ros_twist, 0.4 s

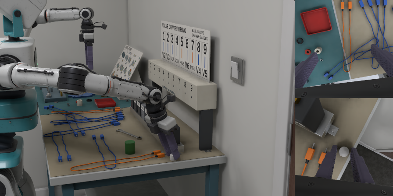R 626 -314 24, 34 15 -93, 40 -92 0, 33. L 392 437 247, 0 0 -100, 0 -100 0, 128. Base. Camera 220 -1800 626, 20 95 -24, 98 -21 -2

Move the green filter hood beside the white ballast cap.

right_twist: {linear: {x: -0.051, y: 0.031, z: 0.160}, angular: {x: 0.01, y: -0.02, z: -0.01}}
right_gripper: {position: 0.056}
left_twist: {linear: {x: 0.000, y: 0.000, z: 0.000}, angular: {x: 0.00, y: 0.00, z: 0.00}}
left_gripper: {position: 0.128}
cmd_vel: {linear: {x: 0.000, y: 0.000}, angular: {z: 0.000}}
